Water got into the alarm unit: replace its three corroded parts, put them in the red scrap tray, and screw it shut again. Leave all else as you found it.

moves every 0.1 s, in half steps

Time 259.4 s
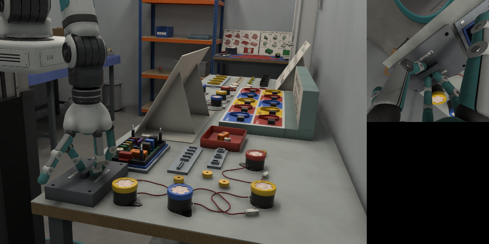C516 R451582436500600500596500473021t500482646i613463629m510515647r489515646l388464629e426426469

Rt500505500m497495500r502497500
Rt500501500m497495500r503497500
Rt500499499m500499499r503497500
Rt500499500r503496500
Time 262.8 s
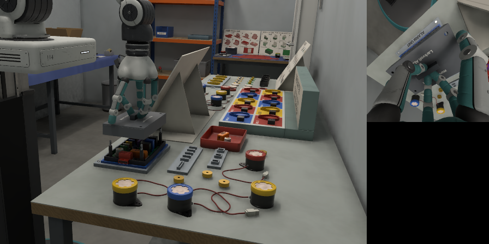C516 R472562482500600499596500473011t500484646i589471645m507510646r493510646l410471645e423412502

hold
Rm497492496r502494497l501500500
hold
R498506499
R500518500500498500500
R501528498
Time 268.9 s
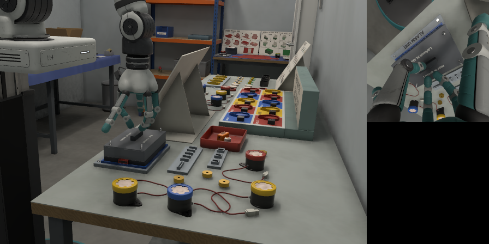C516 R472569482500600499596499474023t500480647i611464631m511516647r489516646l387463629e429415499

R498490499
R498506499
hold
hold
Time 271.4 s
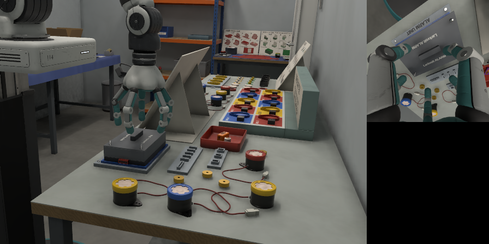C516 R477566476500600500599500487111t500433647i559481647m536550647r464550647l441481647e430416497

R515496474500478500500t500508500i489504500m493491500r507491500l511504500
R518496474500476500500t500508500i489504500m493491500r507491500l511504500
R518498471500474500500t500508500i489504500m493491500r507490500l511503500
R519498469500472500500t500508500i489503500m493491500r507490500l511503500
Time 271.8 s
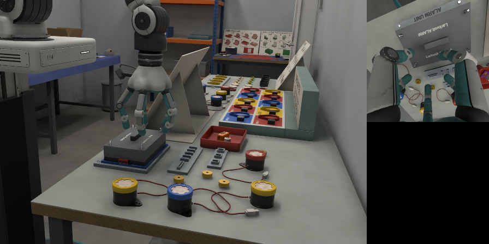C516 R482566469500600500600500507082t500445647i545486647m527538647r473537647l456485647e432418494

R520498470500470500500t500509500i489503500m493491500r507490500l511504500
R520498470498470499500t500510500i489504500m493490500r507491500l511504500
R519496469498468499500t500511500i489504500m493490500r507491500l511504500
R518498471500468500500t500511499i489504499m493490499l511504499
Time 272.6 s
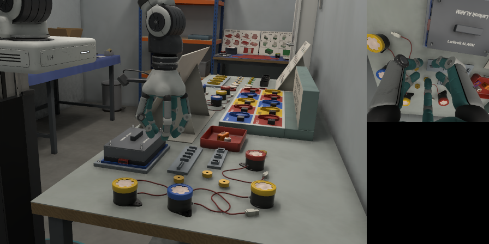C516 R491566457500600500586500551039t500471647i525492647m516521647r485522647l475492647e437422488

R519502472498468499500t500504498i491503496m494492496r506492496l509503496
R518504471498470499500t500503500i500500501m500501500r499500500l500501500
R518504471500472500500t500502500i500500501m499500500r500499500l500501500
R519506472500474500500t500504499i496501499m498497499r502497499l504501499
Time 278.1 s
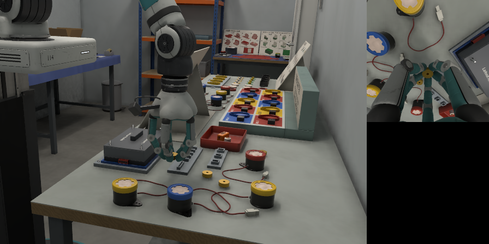C516 R495574448500600499525500597019t500482645i516494646m510514646r490514646l483494646e443430481

R426432554500400500500
R423446556501406503500
R433466548501424503500
R456496533502452501500
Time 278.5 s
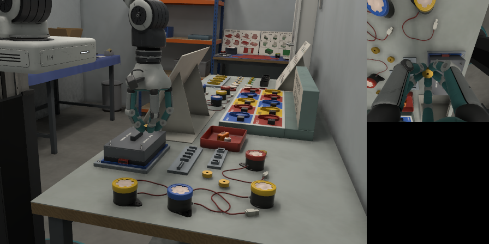C516 R480563459500600499460501592019t500482645i516494646m510514646r490514646l483494646e429417491

R477514516502476501500
R491512506i487506492m493489493l513506492
R497502501500498500500
hold
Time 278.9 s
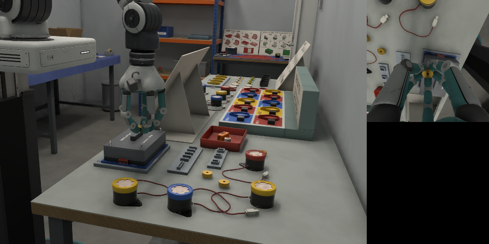C516 R477565462500600500450500587019t500482645i517494646m510514646r490514646l483494646e429417491

hold
R497514501
R496532499
R497536498
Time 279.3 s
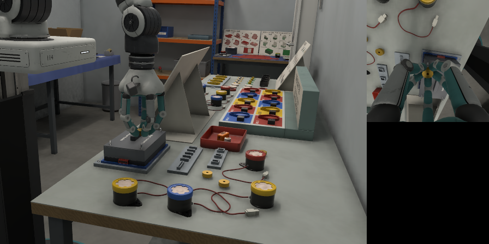C516 R477568462500600500450500587019t500482645i517494646m511514646r490515646l483494646e431419490

R498528499
R497518501
R497510501
R500504500
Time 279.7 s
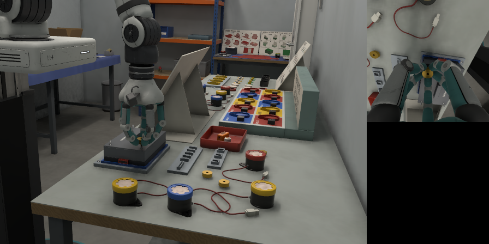C516 R477573461500600500450500587019t500482645i517494646m511514646r490515646l483494646e434421488

hold
hold
R498500503
R495500504t500507496r507487492
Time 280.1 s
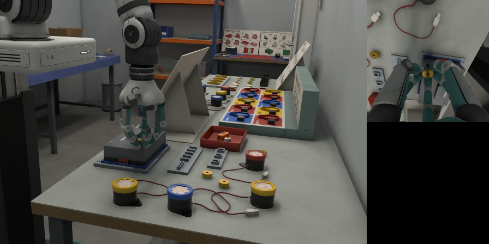C516 R477573462500600500450500587019t500482645i517494646m511514646r490515646l483494646e435421488

R494500501
R494498498
R495500497
R498500496
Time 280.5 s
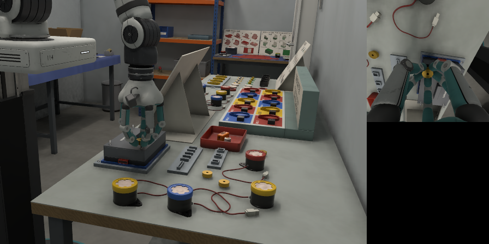C516 R477573461500600500450500587019t500482645i517494646m511514646r490514646l483494646e434421487

R501500496
R503498499
R502498501
R499500502
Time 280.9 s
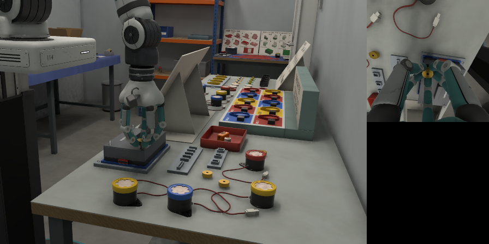C516 R477573461500600500450500587019t500482645i517494646m511514646r490514646l483494646e435422487

R497502501
hold
hold
hold
R497504501
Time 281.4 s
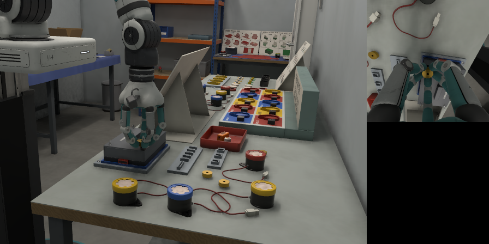C516 R477574461500600500450500587019t500482645i517494646m510514646r490514646l483494646e435422487

R498508503
R499506502500504500500
R499502502500512500500
R497498501500548500500
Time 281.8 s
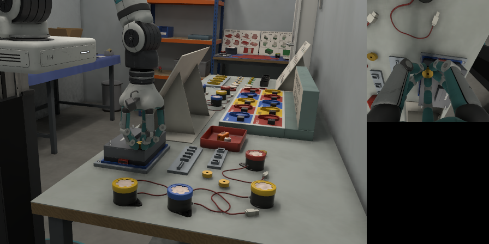C516 R477575462500600500454500589019t500482645i517494646m511513646r490514646l483494646e436423487

R497498501500586500500t500507497i485505492
R497498501500604500500
R499498502500608500500
R497498501500608500500
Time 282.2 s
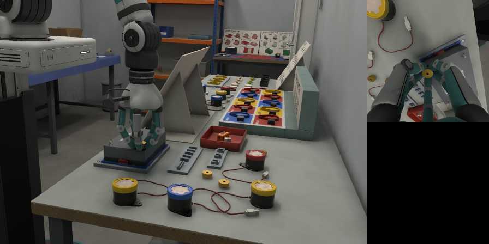C516 R477575462500600500521500598019t500482646i517494646m511513645r490514646l483494646e436423487

R498498499501608498500
R497498501499608497500
R497498501500608500500
R499498502500608500500
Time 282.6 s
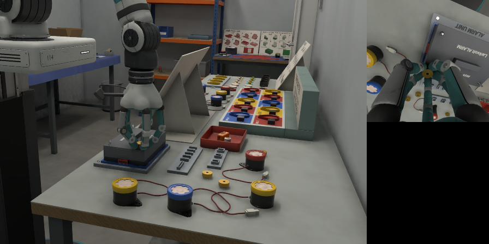C516 R477575462500600500584500554019t500482646i516494646m511513645r490514646l483494646e436423487

R497498501500610500500
R497498501501608498500t500508496r506488492l514505492
R497498501501608498500
R497498501500608500500
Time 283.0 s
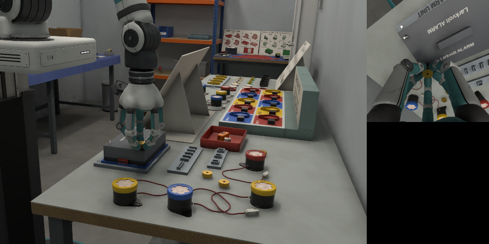C516 R477575462500600500597500477019t500482646i516494646m511513645r490514646l483494646e436423487

R497498501500608500500
R497498501500608500500
R497498501501608498500
R497498501501608498500
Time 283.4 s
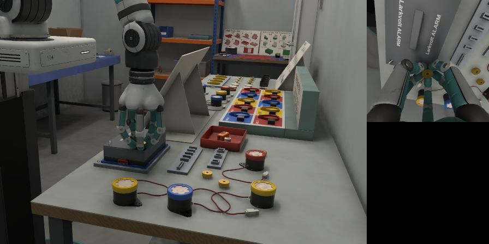C516 R477575462500600500552500415019t500482646i516494646m510514645r490515646l483494646e436423487

R497498501500610500500i486507491r507487492l514504492
R499498502500610500500
R499498502500608500500
R497498501500608500500
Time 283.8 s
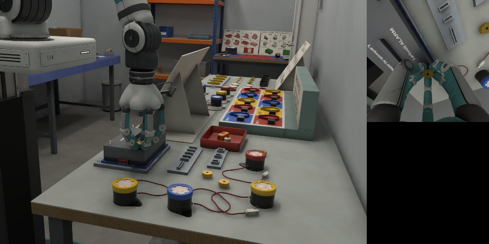C516 R477575461500600500475500403019t500482646i517495646m510514646r490514646l483494646e436423487

R497498501500608500500
R497498501498608499500
R499498502498608499500
R499498502501608498500
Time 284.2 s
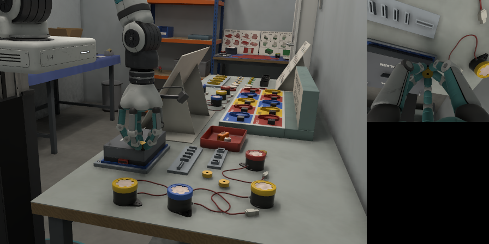C516 R477575461500600499413499450019t500482646i517495646m510514646r490514645l483494646e436423487

R499498502501608498500
R499498502500608500500t500506497i487504492m493490494r506488493l512505493
R499498502500580500500t500503499i494502497m497496498r503495498l506502498
R499498502500540500500t500500499i500501500m500501500r500501500l500499500
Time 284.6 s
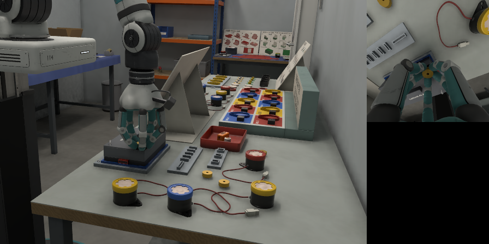C516 R477575462500600500402500519020t500482646i517494646m511514646r490515646l483494646e436423487

R499498502500514500500t500499500i500501500
Ri500501500m500501500r499500500l499500500
Rt500499500i500500499r499500500
Rt500498499i501500499m501501499r498501499l498499499
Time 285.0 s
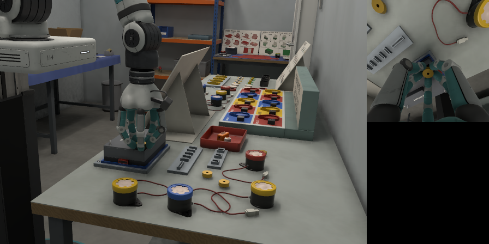C516 R477575462500600500403500525024t500480646i519494647m512516646r489516646l482494646e436423487

R497498501500498500500i502500499m501502499
R497498501500468500500t500499500
R498498499500424500500m500501500r499501500l499500500
R498498499500398500500
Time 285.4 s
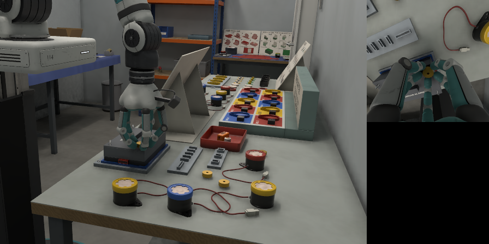C516 R477575462500600500401500490027t500479646i521494646m513517645r487517645l480493645e436423487

R498498499500392500500t500499501i501499501m500501501r499501501l499500501
R497498501500390500500m501501501r499501501l498500501
R497498501500390500500t500498501m501501501r499501501l498500501
R498498499500390500500i501500500
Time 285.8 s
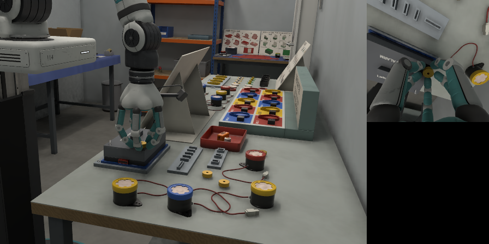C516 R477575462500600499438499421029t500477647i522493647m513518646r487518646l479493646e436423487

R498498499500390500500
R498500499500392500500m500501500
R497500501500392500500
R497498501500390500500
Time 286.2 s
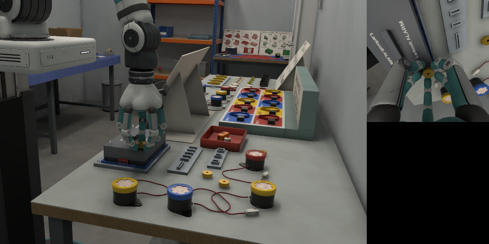C516 R477575462500600499514499401030t500477647i522493647m513519646r486518646l478493646e436423487

R497498501500390500500
R500498500500390500500
R500498500500390500500
R498498499499392502500
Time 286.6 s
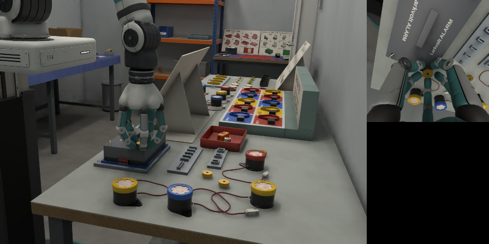C516 R477575462500600500581499442030t500477647i522493647m513519646r486518646l478493646e436422487

R497498501499392502500
R497498501500390500500
R497498501500390500500
R498498499500390500500
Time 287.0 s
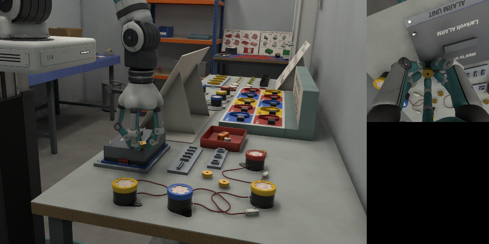C516 R477575462500600500598500518030t500477647i522493647m513519646r486518646l478493646e436422487

R500498500499390502500
R498498499499392502500
R497500501500392500500
R497498501500390500500
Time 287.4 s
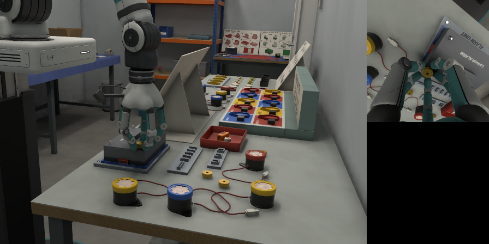C516 R477575462500600500556500583030t500477647i522493647m513519646r486518646l478493646e436422487

R497498501500390500500
R498498499500390500500
R498498499500390500500t500504500i497501500m498497500r502498500l502501500
R499498502500390500500t500505500i495501500m497496500r503497500l504501500
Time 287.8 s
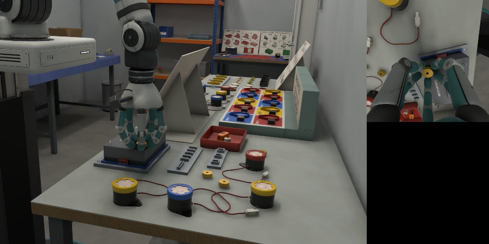C516 R477575462500600500478500598027t500479647i521493647m513518647r487518646l479493646e436422487

R499498502500414500500t500505500
R497500501500458500500t500502500i496501500m498496500r502497500l504501500
R497500501500512500500t500504498i496501498m498497498r502497498l503501498
R497500501500564500500t500508495i491503494m495492494r505493495l508503495
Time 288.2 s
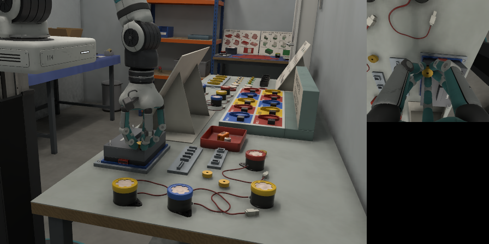C516 R477575462500600500462500593021t500481647i518494647m511515646r490515646l482494646e436422487

R497498501500596500500t500512493i486505491m492489491r508489492l514504491
R497498501500608500500t500510495i489505493m493491494r506491494l512503494
R499498502500608500500t500510495i488505494m493490494r506490494l513502494
R500498500500608500500
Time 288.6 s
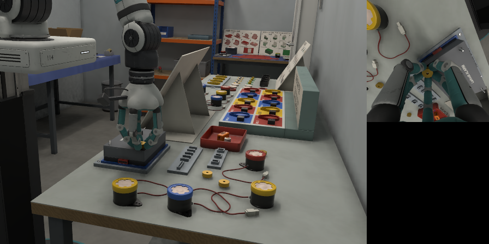C516 R477575462500600500538500593019t500482646i517494646m510514645r490514645l482495645e436423487

R497496501500608500500i488505493l513502493
R497498501500608500500
R497498501501608498500
R497498501501608498500
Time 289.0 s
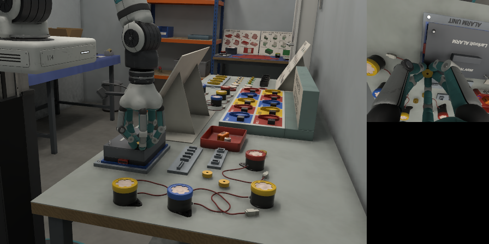C516 R477575462500600500593500538019t500482646i517494645m510514645r490514645l482495645e436423487

R497498501500608500500
R497498501500608500500
R497498501500610500500
R497498501500610500500l513501493
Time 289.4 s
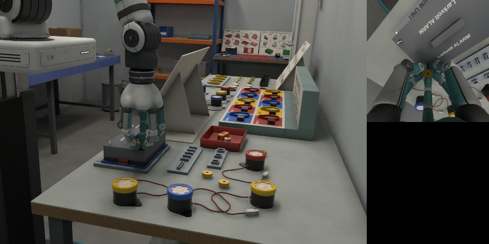C516 R477575462500600500595500469019t500482646i517495645m510514645r490514645l482495645e436423487

R497498501500608500500
R497498501501608498500
R496498502501608498500
R496498502500608500500
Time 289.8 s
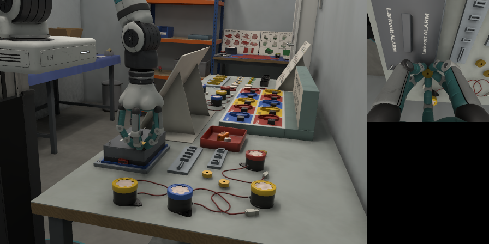C516 R477575462500600500536500407019t500482646i517495646m510515646r490515645l483495645e436423487

R497498501500608500500
R499498502500608500500r506489493l513500493
R498498503500608500500
R496498502501608498500
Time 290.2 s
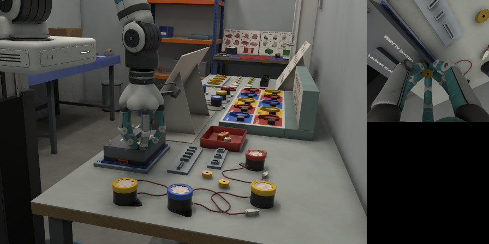C516 R477575462500600500458500409019t500482646i517495646m510515646r490514645l483495645e436423487

R497498501501608498500
R499498502500608500500
R499498502500608500500
R499498502500608500500
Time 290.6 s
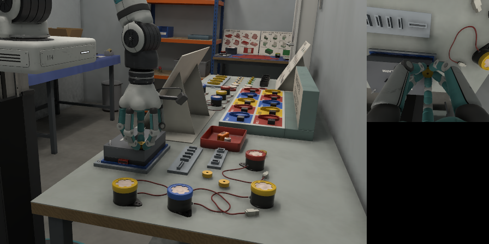C516 R477575462500600500406500466019t500482646i517495646m510514646r490514645l483494645e436423487

R499498502500610500500
R499498502500600500500t500507497i492504496m495493496r503492496l509500496
R499498502498564499500t500502499i497501499m498498499r501498499l503500499
R499498502498526499500t500499500i501500500m500501500r500501500l499500500
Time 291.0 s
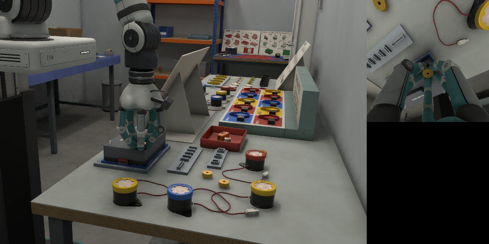C516 R477575462500600499403500524021t500481647i518494646m510515646r490515645l482494646e436423487

R499498502500506500500r500501500
Ri500500499m500501499
Rt500499500i500500499m500501500r499500500l499499500
Rt500498500i501500500m501501500r498502500l498499500
R497498501500490500500i502500500m501501500
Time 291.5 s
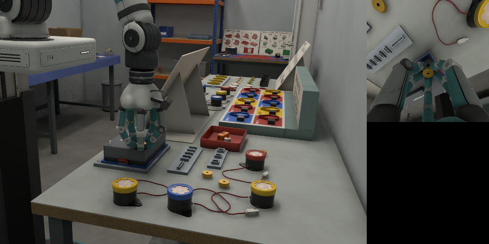C516 R477575462500600500403500524024t500479647i520494646m511517646r489516645l481494645e436423487

R498498499500452500500r499501500l499500500
R498498499500412500500l501500500
R498498499500394500500t500499500m501501500r499500500l499500500
R497500501500392500500r499501501l499499501
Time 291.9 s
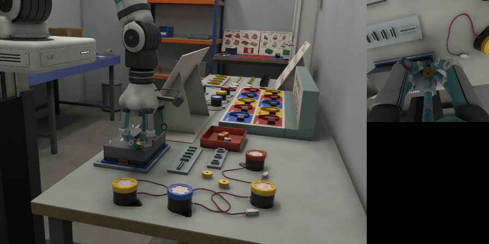C516 R477575462500600499404500472027t500478647i521494646m512517646r488517645l480494645e436423487

R497500501500390500500t500499500i501499501m501501501r498501501l498499501
R498498499500390500500t500499500m501501501r499501501
R498498499500390500500
R498498499500392500500r499501500
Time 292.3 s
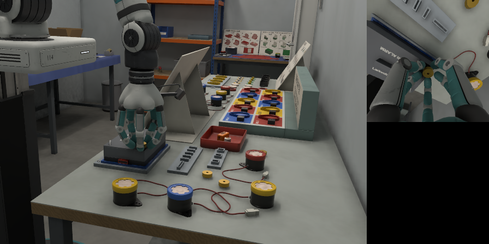C516 R477575462500600499454500411030t500477647i522493647m513519647r487518646l479493646e436423487

R497498501500392500500l499500500
R497498501500390500500
R497498501500390500500
R500500500500392500500
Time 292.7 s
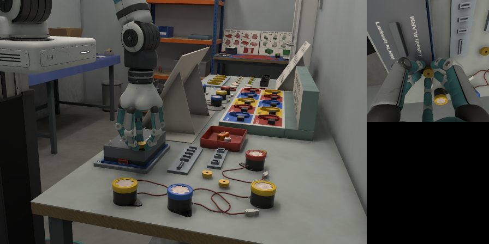C516 R477575462500600500532499405031t500477647i522493647m513519647r486519646l478493646e436422487

R500500500499392502500
R498498499499390502500
R497498501500390500500
R497498501500390500500
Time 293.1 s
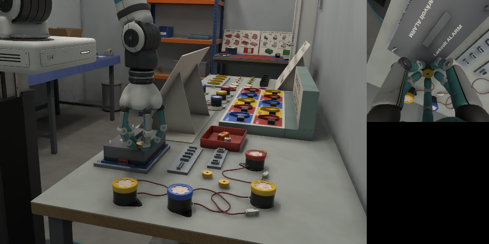C516 R477575462500600500590500457031t500477647i522493647m513519647r486519646l478493646e436423487

R498498499500390500500
R498498499500392500500
R498500499499392502500
R499500502499390502500
